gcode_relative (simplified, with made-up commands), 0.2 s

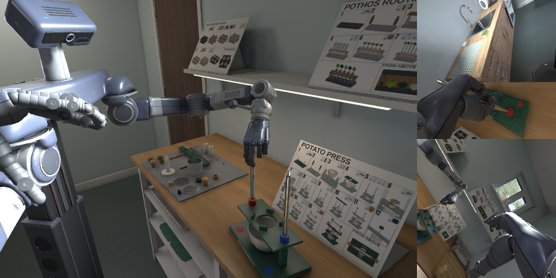R 321 -361 539, 67 23 -71, 36 73 58, 96, tips 15 -12 123, 21 106 124, 4 106 125, -13 107 122, -28 104 102. L 546 152 283, 0 1 -100, 19 98 1, 0, tips 21 -40 123, 23 -51 124, 6 -57 125, -10 -42 57, -21 -41 52. Base. Camera 568 -630 675, -19 91 -37, 98 18 -6

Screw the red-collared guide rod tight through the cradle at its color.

T1 G91 G1 X-0.5 Y0.3 Z0.2
T2 G91 G1 X-0.3 Y-0.6 Z0.1 A0.0 B-0.1 C23.0 S1.8
T2 M100 (thumb) 2.0 7.7 2.1
T2 M100 (index) 0.3 -4.3 1.1
T2 M100 (middle) 0.4 -4.9 1.0
T2 M100 (little) -0.4 1.0 1.2
